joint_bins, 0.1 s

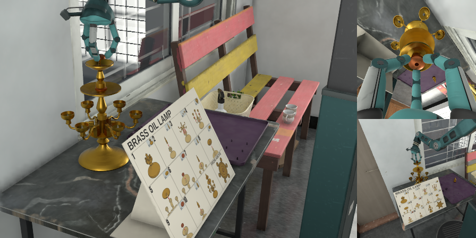R joints -22 49 57 42 -104 99, 552 272 351, 0 0 -100, 42 -91 0, 30, tips 0 -23 152, 21 12 152, -20 12 152. Torso joints 823. Base. Camera -355 1245 718, 49 -77 -40, -84 -55 3

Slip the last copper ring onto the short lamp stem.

128 128 127 128 129 127 27 128 128 128 128 128 128 128 128 128 128 128 128 128
